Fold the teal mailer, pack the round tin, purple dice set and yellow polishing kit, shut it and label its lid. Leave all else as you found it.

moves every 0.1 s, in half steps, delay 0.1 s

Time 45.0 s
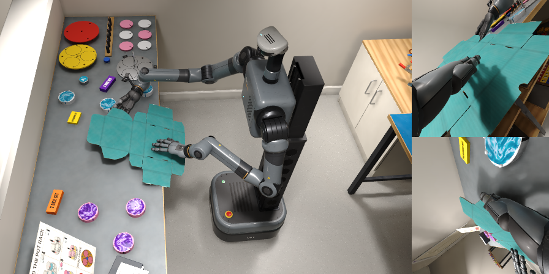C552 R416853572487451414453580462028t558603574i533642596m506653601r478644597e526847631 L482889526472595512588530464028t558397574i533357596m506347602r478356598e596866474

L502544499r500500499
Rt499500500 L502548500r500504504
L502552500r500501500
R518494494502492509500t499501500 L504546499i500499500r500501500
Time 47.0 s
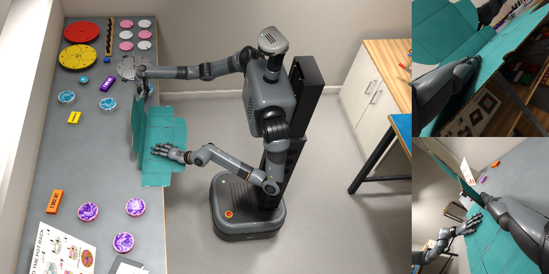C552 R456862574578515439437521425028t557603574i533642598m506653601r478641601e522843632 L480898527465593514586538465030t558397574i534356594m506345598r478354595e599867477

R520530509509480547500i500501498 Li499508508m500513513
R520530509509482547500t499501500i500502497 Li499508509r501506508
R519530509512484546500 Lm500514514
R517530508514486546500t500501500i500502497 Li499508509m500514514r501507508
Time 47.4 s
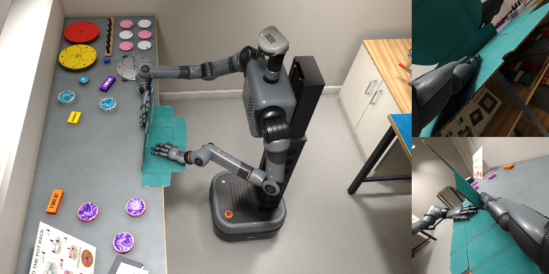C552 R462871577573551454445504417027t557603574i533641599m506653601r478641601e527846636 L480898527465593514586538465029t558396574i533356594m506345599r478354595e599867477

R513528507514486546500i500502497 Li499508509m500514514r501505506
R511530507513486542500t501500500i500502497 Li499508510m500515514
R507530506510488537500i500502496 Li499509510m500515515r501506506
R504530507508488535500t499500500i500502496
